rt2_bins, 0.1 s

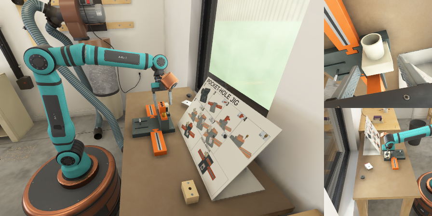R 676 44 99, 7 -42 -90, 98 18 0, 74. Camera 684 -712 512, -2 86 -50, 100 0 -4

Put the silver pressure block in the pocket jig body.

0 132 137 135 128 128 134 83
